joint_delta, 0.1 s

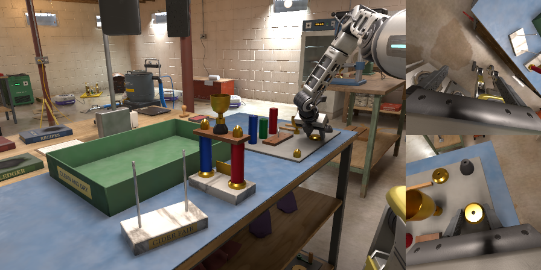R joints 20 105 -81 99 -125 55 -34, 103 -681 877, -32 -56 -77, -87 50 0, 46. L joints 138 54 -107 95 -61 109 -139, 395 289 1262, 0 0 -100, 0 -100 0, 110. Torso joints 478. Base. Camera 316 516 1245, 19 -93 -30, -98 -19 -3

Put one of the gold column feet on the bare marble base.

R500502501501501500499490 B500500500
